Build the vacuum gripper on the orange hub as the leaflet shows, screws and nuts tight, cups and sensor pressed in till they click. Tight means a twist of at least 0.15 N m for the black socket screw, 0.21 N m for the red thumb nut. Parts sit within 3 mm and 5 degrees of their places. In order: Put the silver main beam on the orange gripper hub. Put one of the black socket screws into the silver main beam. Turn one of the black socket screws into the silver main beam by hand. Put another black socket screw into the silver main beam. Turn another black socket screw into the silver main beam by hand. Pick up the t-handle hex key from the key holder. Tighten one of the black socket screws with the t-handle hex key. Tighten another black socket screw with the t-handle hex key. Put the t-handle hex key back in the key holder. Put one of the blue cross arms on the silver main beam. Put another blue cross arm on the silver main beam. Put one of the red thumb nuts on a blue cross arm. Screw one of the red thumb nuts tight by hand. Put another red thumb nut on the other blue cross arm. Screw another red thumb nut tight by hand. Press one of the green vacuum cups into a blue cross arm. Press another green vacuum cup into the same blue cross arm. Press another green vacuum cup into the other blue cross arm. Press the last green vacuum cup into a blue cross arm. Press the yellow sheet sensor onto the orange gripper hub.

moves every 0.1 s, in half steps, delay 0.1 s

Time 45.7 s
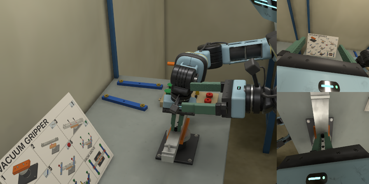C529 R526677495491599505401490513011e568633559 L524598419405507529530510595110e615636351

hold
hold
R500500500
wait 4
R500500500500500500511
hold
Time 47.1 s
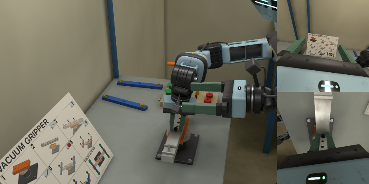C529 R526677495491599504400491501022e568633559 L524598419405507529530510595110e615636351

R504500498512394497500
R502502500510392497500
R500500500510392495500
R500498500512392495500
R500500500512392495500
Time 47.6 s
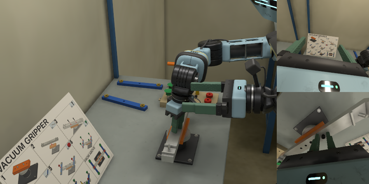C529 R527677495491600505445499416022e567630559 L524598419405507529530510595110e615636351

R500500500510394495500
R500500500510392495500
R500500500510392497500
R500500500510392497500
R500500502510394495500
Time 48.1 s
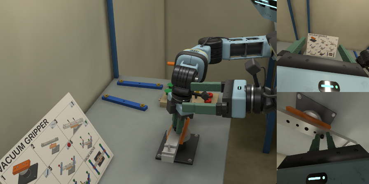C529 R527677495491599505542509410022e567627559 L524598419405507529530510595110e615636351

R500500500512394495500
R500500500512392497500
R500500500510392495500
R500500502510392495500
R500500500510392495500
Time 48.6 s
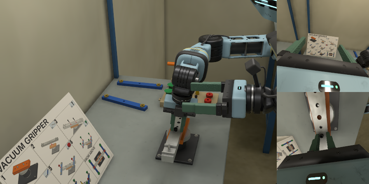C529 R527677495491599506599510489022e567625560 L524598419405507529530510595110e615636351

R500500500510394495500
R498500500512394495500
R498500500512392497500
R500500498510392495500
R502500500510392495500
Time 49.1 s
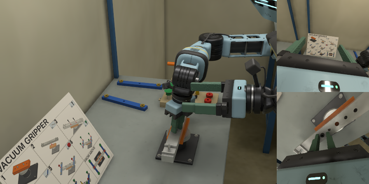C529 R526677495490599506562502579022e567624560 L524598419405507529530510595110e615636351

R500500500510392495500
R500500500512392495500
R500500500512392495500
R500500500510394495500
R500500500510394495500
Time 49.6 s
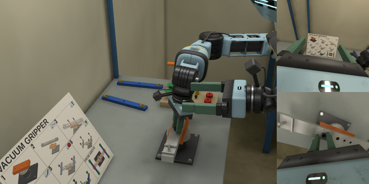C529 R527677495490599505466492594022e567622560 L524598419405507529530510595110e615636351

R500500500508412496500
R500500500504454498500
R500500502502488500500
hold
R500500500500500500478
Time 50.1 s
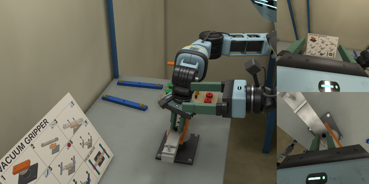C529 R526677495490599505425490565022e567622560 L524598419405507529530510595110e615636351

hold
hold
hold
R504500494498520500500
R504500494494562502500
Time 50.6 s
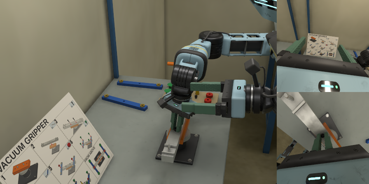C529 R526676495490599505426490566012e567622560 L524598419405507529530510595110e615636351

R504500494490596505500
R504500496488608505500
R504500496488608505500
R504500496488608505500
R504500496488608505500
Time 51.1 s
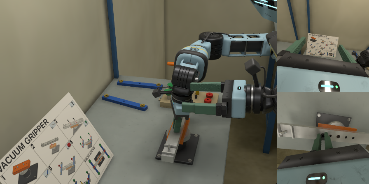C529 R526676495490599506506495600012e567623560 L524598419405507529530510595110e616636351

R504500496486608503500
R504500498486608503500
R504502498488608505500
R504502498488610505500
R506502498488610505500
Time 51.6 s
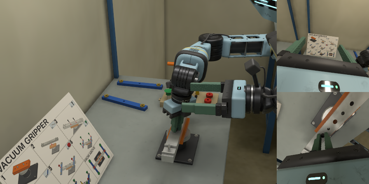C529 R526676495490599506587506548012e567624559 L524598418405507529530509595110e616636351

R506500500488608505500
R506500500488608505500
R508500500488610505500
R508500500490610503500
R508500498490608503500
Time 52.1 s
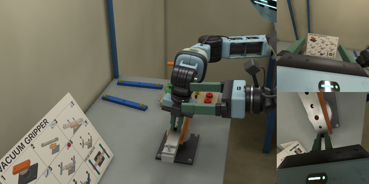C529 R525677495490599505586511450012e567626560 L524598419405507529530509595110e615636351

R508502498490608503500
R510502499488608503500
R510502499488608503500
R510502497490608501500
R508502496488608501500
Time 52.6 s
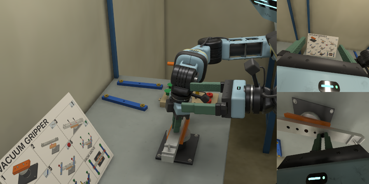C529 R525677495490599505503505400012e567628560 L524598419405507529530510595110e615636351

R508502496488608503500
R508502496488608503500
R508502494486610503500
R508502494486610503500
R508502494486608503500
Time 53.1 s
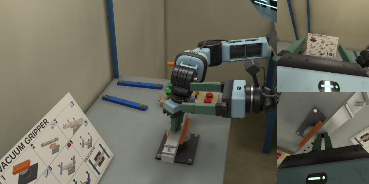C529 R526677495490599505417495445012e567630559 L524598419405507529530510595110e615636351

R506502494486608503500
R506502494490588503500
R506502494494546502500
hold
hold
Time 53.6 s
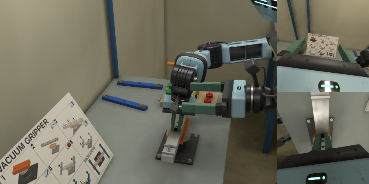C529 R526677495491599505401490513012e568633559 L524598419405507529530510595110e615636351

R502500500500500500500
hold
hold
hold
R500500500
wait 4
R500500500500500500510
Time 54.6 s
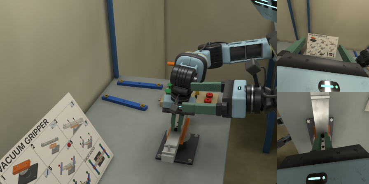C529 R526677495491599505401490513012e568633559 L524598419405507529530510595110e616636351

hold
hold
hold
R502500498502476500500
R504500496506432498500
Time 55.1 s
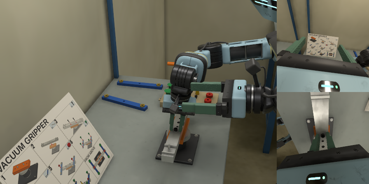C529 R526677495491599505401491511022e568633559 L524598419405507529530510595110e615636351

R504502496510402497500
R504502498512394495500
R502500498512392495500
R500498500510392497500
R500500500510392495500
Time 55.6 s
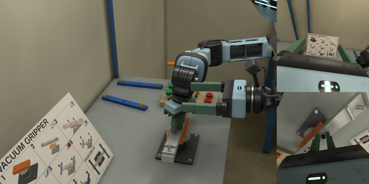C529 R526677495491599505431497427022e567630559 L524598419405507529530510595110e615636351

R500500502510394495500
R500500500510394497500
R500500500512392497500
R500500500512392495500
R500500500510392495500
